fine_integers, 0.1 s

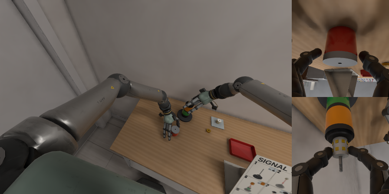R 704 -128 193, 22 53 -82, -92 39 0, 24, tips 0 -21 145, 23 102 129, 0 20 146, -23 102 129. L 533 -60 46, -28 -50 -82, 87 -49 0, 66, tips 0 43 145, 23 -86 141, 0 -41 147, -23 -85 142. Base. Camera 133 23 777, 64 21 -74, 31 -95 0
70407,-12821,19268,-14360,21617,4495,2358,0,-2133,14513,2303,10213,12891,0,1995,14649,-2303,10200,12945,53291,-5967,4562,23557,13841,-7421,6647,0,4310,14512,2303,-8620,14135,0,-4107,14656,-2303,-8532,14179,0,0,0

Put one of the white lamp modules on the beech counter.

70418,-12763,20446,-14362,21609,4498,629,0,-433,13713,2303,9713,13291,0,-905,13249,-2303,9600,13445,53635,-5375,5550,23555,13840,-7415,7540,0,4767,14504,2303,-9820,13335,0,-4537,14650,-2303,-10032,13079,1,15,4
